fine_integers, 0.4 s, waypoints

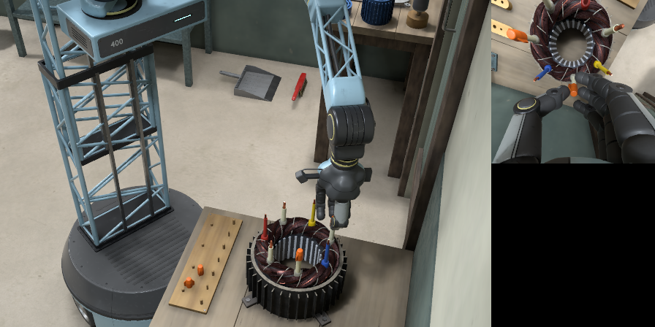R 827 118 1035, -1 -1 -100, -81 59 0, 13, tips 0 -18 175, 30 11 176, 0 19 178, -30 12 176. Base. Camera 1484 -677 2140, -57 46 -68, 62 78 1
82706,11787,103509,14125,-27916,81,1345,0,-1806,17508,3034,1140,17637,0,1869,17842,-3034,1190,17618,0,0,0

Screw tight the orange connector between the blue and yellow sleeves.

82670,11759,104366,19370,-24561,72,2069,0,-2210,17509,3034,1826,17735,0,2209,17842,-3034,1865,17717,7,0,4
